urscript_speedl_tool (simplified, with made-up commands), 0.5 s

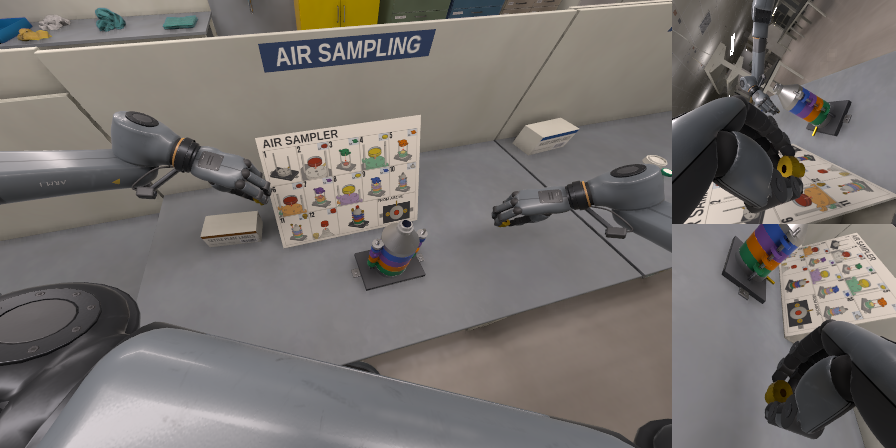R 464 497 365, -8 97 23, -98 -12 16, 18, tips 17 27 124, 25 63 125, 6 60 124, -13 42 57. L -178 378 348, 39 89 22, -90 31 31, 18, tips 17 -28 124, 25 -64 124, 6 -61 125, -14 -43 56. Base. Camera 586, 0 81 58, 100 0 0

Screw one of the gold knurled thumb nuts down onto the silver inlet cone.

right: speedl(in_tool([-0.002, 0.003, -0.001, 0.00, 0.00, 0.00]), a=5)
right: rq_move(245)
right: set_thumb([0.000, 0.000, 0.000])
right: set_index([0.000, -0.002, 0.000])
right: set_middle([0.000, 0.000, 0.000])
right: set_ring([0.000, 0.003, -0.002])
left: speedl(in_tool([0.001, 0.001, 0.000, 0.00, 0.00, 0.00]), a=5)
left: rq_move(246)
left: set_thumb([0.000, 0.000, 0.000])
left: set_index([0.000, 0.000, 0.000])
left: set_middle([0.000, 0.000, 0.000])
left: set_ring([0.000, 0.000, 0.000])
set_base([-0.104, 0.007, -0.258])
